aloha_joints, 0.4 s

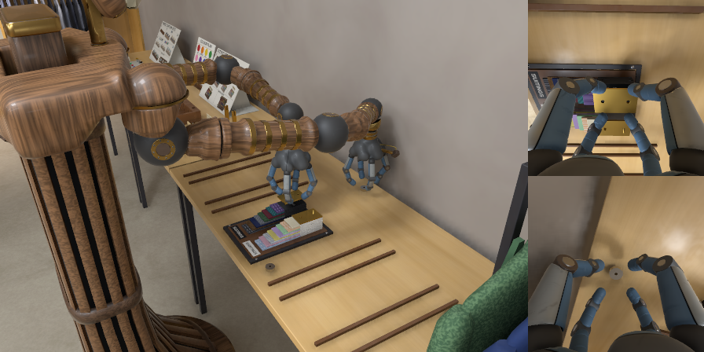R joints 15 82 -97 51 88 -79 -117, 871 -101 47, 0 0 -100, -90 43 0, 66, tips 0 -42 179, 43 0 179, 0 44 179, -43 0 179. L joints 15 85 -98 108 82 -83 -44, 548 -93 100, 0 -1 -100, 73 68 0, 65, tips 0 42 178, 42 5 178, -4 -42 178, -42 -5 178. Torso joints 345. Base. Camera -183 -1224 928, 42 76 -49, 86 -50 -4
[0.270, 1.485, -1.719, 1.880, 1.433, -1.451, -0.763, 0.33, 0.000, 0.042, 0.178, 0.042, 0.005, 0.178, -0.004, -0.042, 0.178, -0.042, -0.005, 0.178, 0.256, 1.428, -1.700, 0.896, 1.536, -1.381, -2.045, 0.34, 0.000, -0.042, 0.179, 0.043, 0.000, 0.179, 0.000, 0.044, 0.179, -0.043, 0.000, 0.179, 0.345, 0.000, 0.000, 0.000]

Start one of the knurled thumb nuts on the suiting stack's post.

[0.268, 1.477, -1.725, 1.877, 1.424, -1.447, -0.763, 0.25, 0.000, 0.036, 0.176, 0.033, 0.000, 0.175, 0.000, -0.032, 0.175, -0.032, 0.000, 0.175, 0.243, 1.410, -1.700, 0.871, 1.525, -1.368, -2.054, 0.26, 0.000, -0.034, 0.179, 0.035, 0.000, 0.179, 0.000, 0.035, 0.179, -0.035, 0.000, 0.179, 0.345, 0.000, 0.000, 0.000]
